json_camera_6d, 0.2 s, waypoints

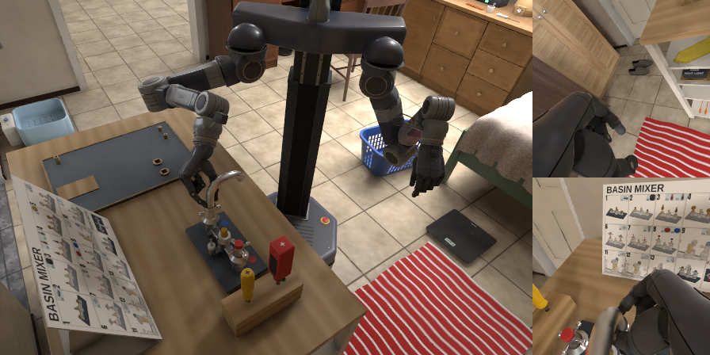R -143 55 880, 39 90 16, -82 43 -39, 6, tips 11 31 124, 16 60 125, 6 45 62, -10 43 56, -22 42 51. L 438 32 1054, -4 72 69, 15 -68 72, 18, tips 15 -24 125, 15 -69 125, 6 -44 74, -10 -40 66, -22 -39 59. Base. Camera 1693, 4 -72 -70
{"right": {"position": [-0.143, 0.055, 0.880], "rotation": [0.420, -0.019, -0.907, -0.817, 0.427, -0.387], "gripper": 0.006, "thumb": [0.011, 0.031, 0.124], "index": [0.016, 0.060, 0.125], "middle": [0.006, 0.045, 0.062], "ring": [-0.010, 0.043, 0.056], "little": [-0.022, 0.042, 0.051]}, "left": {"position": [0.438, 0.032, 1.054], "rotation": [-0.987, -0.137, 0.083, 0.155, -0.681, 0.716], "gripper": 0.018, "thumb": [0.015, -0.024, 0.125], "index": [0.015, -0.069, 0.125], "middle": [0.006, -0.044, 0.074], "ring": [-0.010, -0.040, 0.066], "little": [-0.022, -0.039, 0.059]}, "base": [0.000, 0.000, 0.000]}

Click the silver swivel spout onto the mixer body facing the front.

{"right": {"position": [-0.116, 0.068, 0.879], "rotation": [0.394, -0.087, -0.915, -0.814, 0.428, -0.392], "gripper": 0.000, "thumb": [0.019, 0.061, 0.112], "index": [0.021, 0.035, 0.112], "middle": [0.006, 0.045, 0.062], "ring": [-0.010, 0.044, 0.055], "little": [-0.022, 0.042, 0.051]}, "left": {"position": [0.439, 0.032, 1.054], "rotation": [-0.987, -0.138, 0.082, 0.155, -0.680, 0.716], "gripper": 0.017, "thumb": [0.015, -0.024, 0.125], "index": [0.015, -0.069, 0.125], "middle": [0.006, -0.043, 0.074], "ring": [-0.010, -0.040, 0.066], "little": [-0.021, -0.039, 0.060]}, "base": [0.000, 0.000, 0.000]}
